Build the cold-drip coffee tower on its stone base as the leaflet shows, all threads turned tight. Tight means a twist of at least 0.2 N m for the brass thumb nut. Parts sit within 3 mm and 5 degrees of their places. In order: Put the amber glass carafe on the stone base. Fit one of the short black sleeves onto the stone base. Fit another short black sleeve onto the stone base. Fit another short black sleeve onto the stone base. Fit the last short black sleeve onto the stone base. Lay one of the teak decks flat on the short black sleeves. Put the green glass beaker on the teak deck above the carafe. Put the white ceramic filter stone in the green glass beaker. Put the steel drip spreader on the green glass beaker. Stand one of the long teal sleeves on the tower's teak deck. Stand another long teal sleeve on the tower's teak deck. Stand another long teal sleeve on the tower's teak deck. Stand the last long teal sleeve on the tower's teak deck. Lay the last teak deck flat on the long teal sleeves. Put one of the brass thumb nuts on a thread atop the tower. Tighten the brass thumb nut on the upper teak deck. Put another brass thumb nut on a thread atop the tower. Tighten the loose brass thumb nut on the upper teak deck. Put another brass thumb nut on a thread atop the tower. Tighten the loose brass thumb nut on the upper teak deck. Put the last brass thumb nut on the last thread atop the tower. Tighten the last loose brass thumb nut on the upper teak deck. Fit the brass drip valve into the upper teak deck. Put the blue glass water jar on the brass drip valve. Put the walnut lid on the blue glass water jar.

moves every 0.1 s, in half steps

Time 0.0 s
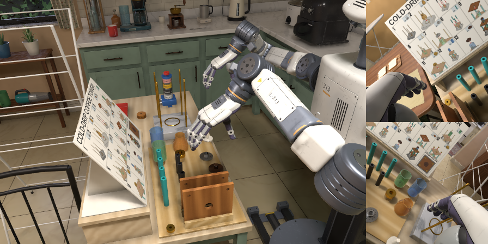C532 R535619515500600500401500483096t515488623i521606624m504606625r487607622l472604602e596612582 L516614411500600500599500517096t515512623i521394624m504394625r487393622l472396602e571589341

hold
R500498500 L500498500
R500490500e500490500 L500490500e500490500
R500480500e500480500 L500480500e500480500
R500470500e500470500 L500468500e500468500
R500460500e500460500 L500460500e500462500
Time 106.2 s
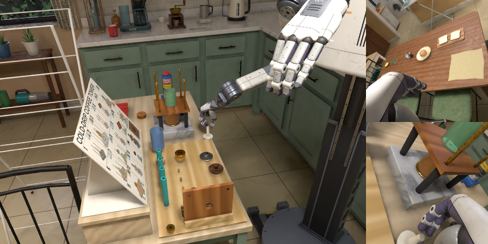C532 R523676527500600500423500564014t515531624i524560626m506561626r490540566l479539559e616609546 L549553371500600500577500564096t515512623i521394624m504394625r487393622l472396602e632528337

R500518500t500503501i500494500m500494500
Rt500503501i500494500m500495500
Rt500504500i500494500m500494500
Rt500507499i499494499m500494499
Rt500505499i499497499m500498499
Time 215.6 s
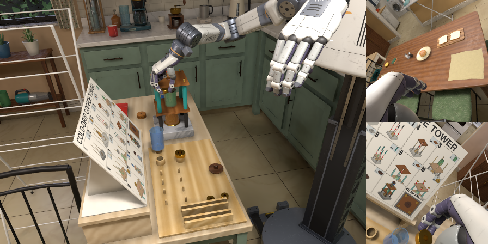C532 R478613500500600500401500489019t515527624i524561626m506562625r490542556l478542551e553578565 L549553371500600500577500564096t515512623i521394624m504394625r487393622l472396602e632528337

R511484627502508499500
R514486628500508500500
R515490627501506502500
R517494626501506502500
R520498623502506499500
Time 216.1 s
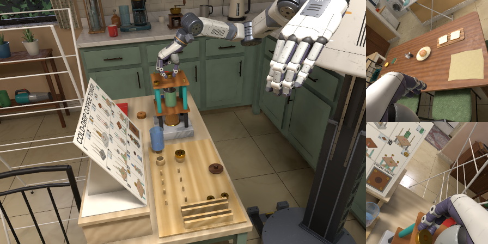C532 R482611530500600500400500494019t515527624i524561626m506562625r490542556l478542551e574585571 L549553371500600500577500564096t515512623i521394624m504394625r487393622l472396602e632528337

R524502622e570504513
R529506622500502500500e569500511
R532510620500502500500
R533512610500502500500
R529514591
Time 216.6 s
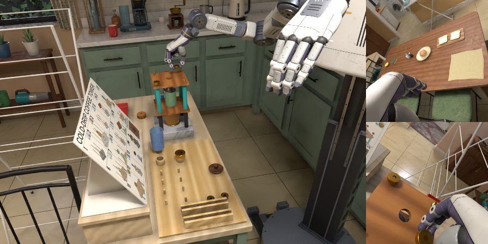C532 R489613559500600500400500496019t515527624i524561626m506562625r490542556l478542551e591585573 L549552371500600500577500564096t515512623i521394624m504394625r487393622l472396602e632528337

R521514561
R510508529
hold
R499500498
hold
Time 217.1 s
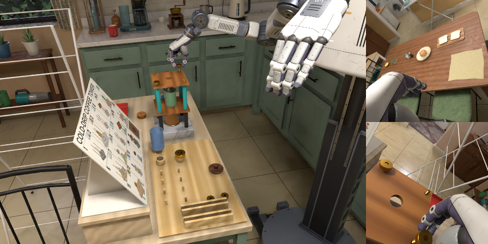C532 R491614565500600500400500496019t515527624i524561626m506562625r490542556l478542551e595586573 L549553371500600500577500564096t515512623i521394624m504394625r487393622l472396602e632528337

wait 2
R502502499498500501500
R503506498499500505500
R503510498
R503510498
R502510499
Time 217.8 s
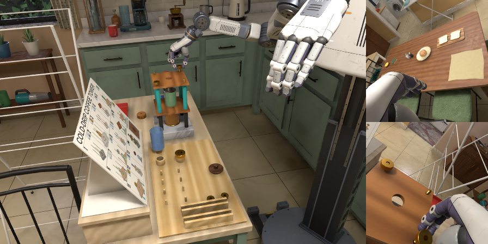C532 R492616564498600500400498496019t515527624i524561626m506562625r490542556l478542551e597587572 L549553371500600500577500564096t515512623i521394624m504394625r487393622l472396602e632528337

R500512500
R498512501
R500512500
R500508500
hold
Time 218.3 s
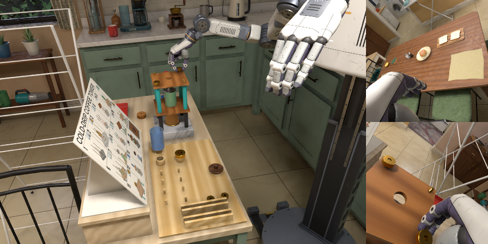C532 R492618564498600500400498496019t515527624i524561626m506562625r490542556l478542551e597588571 L549553371500600500577500564096t515512623i521394624m504394625r487393622l472396602e632528337

hold
hold
R500500500
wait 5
R499500498499530498500
R499500498500562496500
